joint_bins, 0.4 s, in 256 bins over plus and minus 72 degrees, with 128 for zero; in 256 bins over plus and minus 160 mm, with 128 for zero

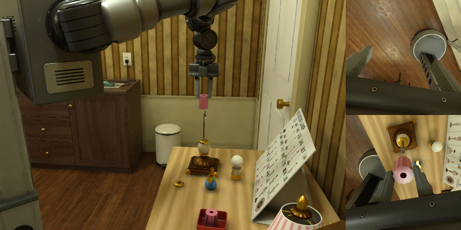R joints 104 6 -113 80 -72 17 -57, 573 -80 1089, -1 0 -100, 65 -76 0, 36. L joints 1 133 3 127 -63 35 136, 333 477 1273, 0 0 -100, 0 -100 0, 110. Torso joints 870. Base. Camera -174 -912 1364, 56 77 -31, 81 -59 -1

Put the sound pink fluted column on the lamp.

126 124 126 119 129 130 124 77 128 128 128 128 128 128 128 255 128 128 128 128
